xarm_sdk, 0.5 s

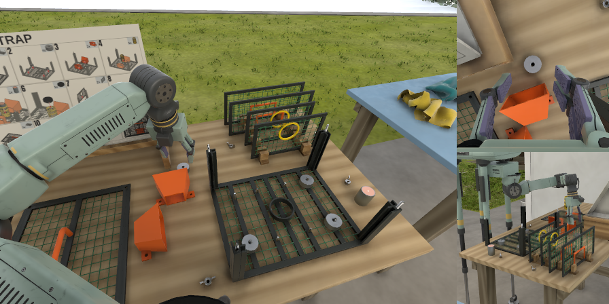R 714 -85 98, 18 -9 -98, -47 -88 0, 66. Base. Head -24 44. Camera 231 -33 549, 66 -29 -69, -41 -91 0
arm.set_servo_cartesian([713.7, -85.3, 98.3, -179.8, -12.0, -28.2])
arm.set_gripper_position(470)
base.move(0.0, 0.0, 0.0)
head.move(-24.0, 43.9)

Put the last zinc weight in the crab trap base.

arm.set_servo_cartesian([726.8, -91.2, 25.6, -179.9, -11.4, -28.2])
head.move(-24.2, 43.9)
